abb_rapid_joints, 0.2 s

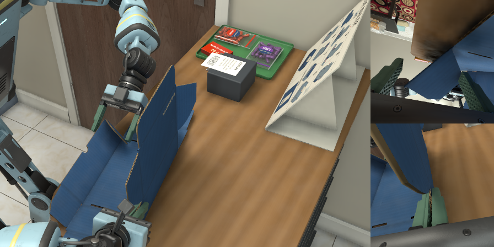R joints 82 34 -63 59 -46 70 -87, 604 -148 61, 0 93 -37, 100 0 -1, 3. L joints 84 51 -86 112 -62 33 -60, 421 59 45, -1 -88 -48, 100 -1 0, 90. Torso joints 451. Base. Camera 933 -725 923, -27 68 -68, 93 36 0
T_ROB_R: MoveAbsJ [81.7,34.4,-63.2,58.6,-46.2,70.0,-87.1], vmax, fine, tool0;
T_ROB_R: g_MoveTo 2.6;
T_ROB_L: MoveAbsJ [84.2,51.4,-85.7,112.0,-61.7,33.4,-59.8], vmax, fine, tool0;
T_ROB_L: g_MoveTo 89.8;
Set_torso [451.2];
Set_base [0.0,0.0,0.0];

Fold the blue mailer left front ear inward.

T_ROB_R: MoveAbsJ [81.5,34.5,-63.0,58.8,-46.1,69.7,-87.3], vmax, fine, tool0;
T_ROB_R: g_MoveTo 0.4;
T_ROB_L: MoveAbsJ [84.2,51.4,-85.6,112.0,-61.6,33.5,-59.9], vmax, fine, tool0;
T_ROB_L: g_MoveTo 89.7;
